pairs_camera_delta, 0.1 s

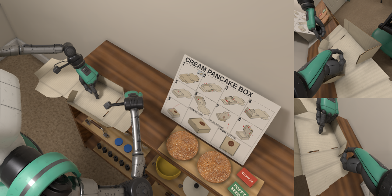R -74 47 1365, 0 57 82, -10 -82 57, 0, tips 33 78 94, 28 109 122, 5 40 64, -10 38 59, -22 37 55. L -278 -46 1454, -8 51 86, -81 -54 24, 0, tips 33 -78 94, 29 -111 120, 5 -40 64, -10 -38 59, -22 -37 55. Base. Camera 1948, 0 -57 -82

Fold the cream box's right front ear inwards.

R: position x=-16 y=-2 z=-2 rotation rx=-0.2 ry=-0.2 rz=-0.1 thumb thumb_x=+0 thumb_y=+0 thumb_z=+0 index index_x=+1 index_y=+0 index_z=+0 middle middle_x=+0 middle_y=+0 middle_z=+0 ring ring_x=+0 ring_y=+0 ring_z=+0 little little_x=+1 little_y=+0 little_z=+1 | L: position x=-1 y=+3 z=+4 rotation rx=+0.9 ry=-0.9 rz=+0.6 thumb thumb_x=+0 thumb_y=+0 thumb_z=+0 index index_x=-1 index_y=+2 index_z=+1 middle middle_x=+0 middle_y=+0 middle_z=+0 ring ring_x=+0 ring_y=+0 ring_z=+1 little little_x=+0 little_y=+0 little_z=+0 | base forward=+0 left=+0 turn_left=+0.0
